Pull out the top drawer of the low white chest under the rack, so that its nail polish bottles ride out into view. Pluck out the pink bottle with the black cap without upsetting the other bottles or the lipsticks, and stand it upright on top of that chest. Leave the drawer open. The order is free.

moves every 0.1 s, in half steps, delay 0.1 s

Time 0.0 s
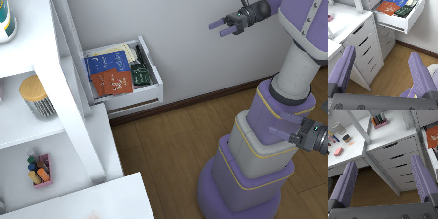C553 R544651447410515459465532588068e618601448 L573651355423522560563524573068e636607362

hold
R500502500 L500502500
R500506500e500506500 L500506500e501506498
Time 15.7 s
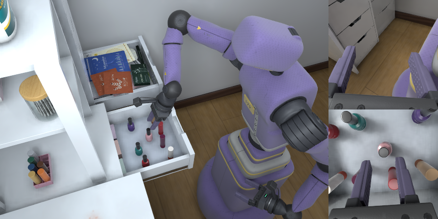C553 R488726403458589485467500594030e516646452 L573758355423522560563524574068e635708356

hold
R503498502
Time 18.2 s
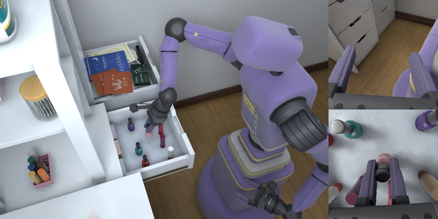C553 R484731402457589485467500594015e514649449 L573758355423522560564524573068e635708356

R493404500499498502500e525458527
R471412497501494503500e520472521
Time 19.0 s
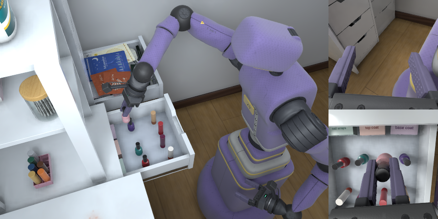C553 R463705401457588480458500591015e517643451 L573758355423522560563524574068e635708356

R457498500
R480498501
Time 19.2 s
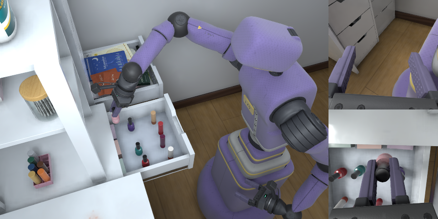C553 R455705401457587478455500589015e515646448 L573758355423522560563524574068e635708357

hold
hold
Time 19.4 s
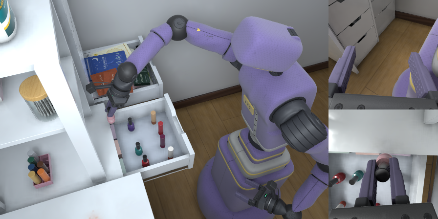C553 R452705401456587478455500589015e514647447 L573758355423522560563524574068e635708357

R502498501
R502496501500498500500 L500506500
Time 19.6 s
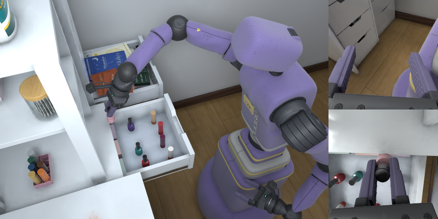C553 R452705401456587478455500589015e514647447 L573758355423522560563524574068e635708357

Re499512502 L502514501e497514498
Re498518503 L503522499e499524497
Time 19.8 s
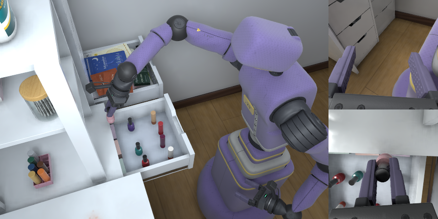C553 R452704401456587477454500589015e514647447 L573759355423522560563524574068e635709356

Re499520502 L501528498e498530499
R503496499e499520502 L500530500e496532499
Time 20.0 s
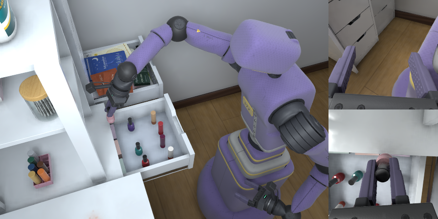C553 R452705401456587477454500589015e514649447 L573761355423522560564524573068e635711356

Re499520502 L502530501e496530499
R503498499e497518501 L502524501e497524498
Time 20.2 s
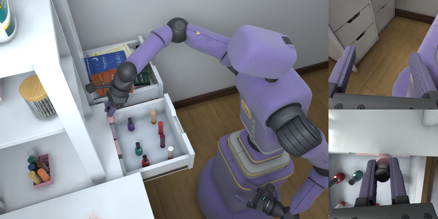C553 R452704401456587477454500589015e514651448 L573765355423522560564524573068e635715356

R503500499e497514498 L500516500e497516498
Le498510499
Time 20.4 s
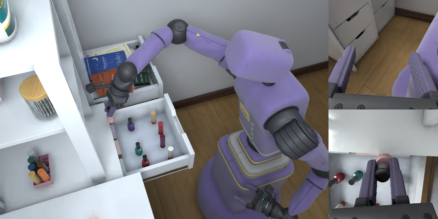C553 R452704401456587477454500589015e514653449 L573768355423522560563524574068e634718356

hold
hold
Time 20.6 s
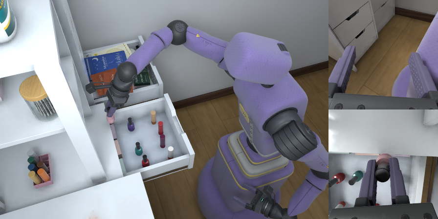C553 R452705401456587477454500589015e514654449 L573769355423522560563524573068e634718356

hold
hold
R484502502
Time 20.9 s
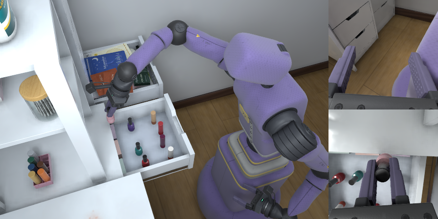C553 R452705401456587477454500589015e514654449 L573769355423522560563524574068e634718356

R466506504
R454506500
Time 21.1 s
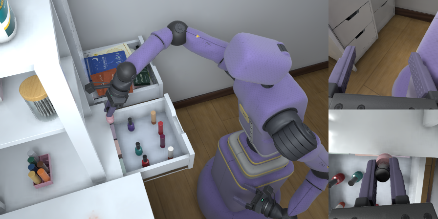C553 R450705401456587477454500589015e514654448 L573769355423522560563524574068e634718356

R454506500501498503500e477554463 Le497502498
R469514503e485560480
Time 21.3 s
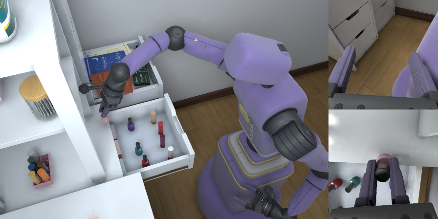C553 R445706401457587477454500589015e512657444 L573769355423522560563524574068e634718356

R487522508e489544491
R497518505500502500500e497520491
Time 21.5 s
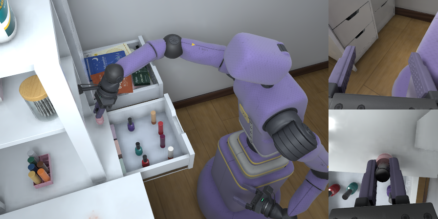C553 R441707401456587477453500588015e510664442 L573769355423522560564524573068e634718356

R502512504
R504506501
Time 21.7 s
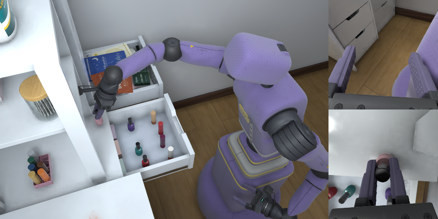C553 R440709402456587477454500589015e509666441 L573769355423522560563524574068e634718356

hold
hold
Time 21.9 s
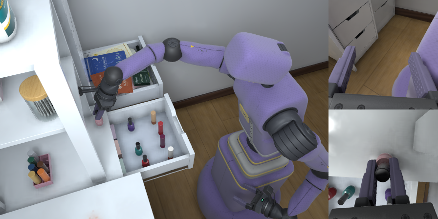C553 R440710402456587477454500589015e509666441 L573769355423522560563524573068e634718356

R503502499500500500517
hold
hold
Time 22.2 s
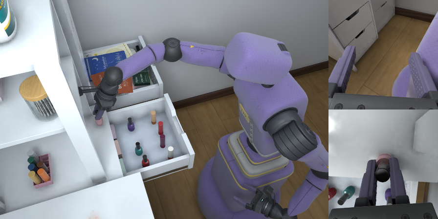C553 R440710402456587478454500589015e509666441 L573769355423522560563524574068e634718356

hold
R511486502500500500508
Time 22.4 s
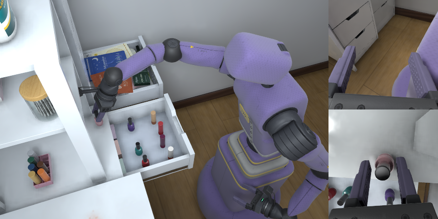C553 R440711402456587478454500589032e509666441 L572769355423522560563524574068e634718356

R519468508
R530454516500500500512
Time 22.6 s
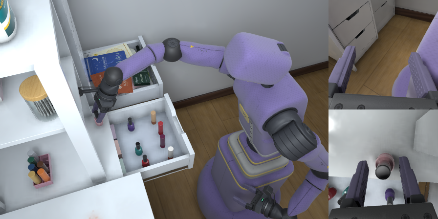C553 R440710402456587478454500589040e510665442 L573769355423522560563524574068e634718356

R548448522
R565456529500500500511
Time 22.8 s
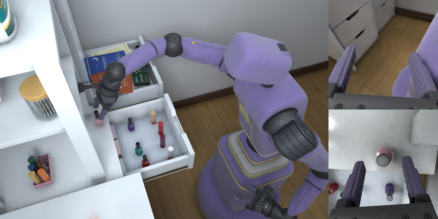C553 R443705404456587478454500589052e511662446 L573769355423522560563524574068e634718356

R578474535
R573488532499498497505e538484562
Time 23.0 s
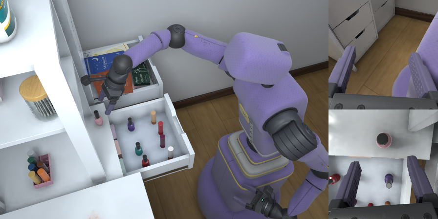C553 R452699408455587477454499589063e517658458 L573769355423522560563524573068e634718356

R556494524e525492538
R534496513
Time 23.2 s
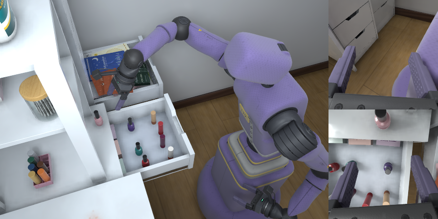C553 R458698411456587477454500589068e519657461 L573769355423522560564524573068e634718356

R516498506
hold
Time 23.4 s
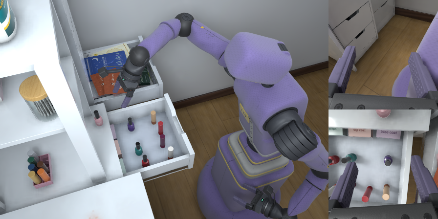C553 R462698412456587477453500588068e521657465 L573769355423522560563524574068e634718356

R503498499500500500500
hold
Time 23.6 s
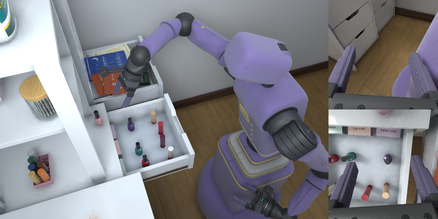C553 R462698413456587477453500588068e521657465 L573769355423522560564524573068e634718356

hold
hold
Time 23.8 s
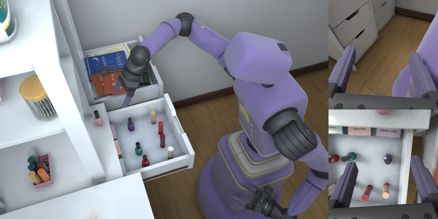C553 R462698412456587477453500588068e521657465 L573769355423522560564524573068e634718356

hold
hold
